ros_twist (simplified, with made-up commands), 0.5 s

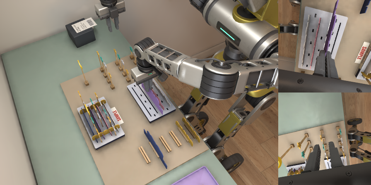R 398 -361 215, 0 0 -100, -100 1 0, 20. L 397 -68 116, 0 3 -100, 100 -1 0, 2. Base. Camera 684 481 920, -24 -55 -80, -88 47 -6

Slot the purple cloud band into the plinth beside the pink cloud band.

right_twist: {linear: {x: 0.000, y: 0.000, z: 0.000}, angular: {x: 0.00, y: 0.00, z: 0.00}}
right_gripper: {position: 0.020}
left_twist: {linear: {x: 0.000, y: -0.061, z: -0.053}, angular: {x: 0.01, y: -0.01, z: 0.00}}
left_gripper: {position: 0.000}
cmd_vel: {linear: {x: 0.000, y: 0.000}, angular: {z: 0.000}}
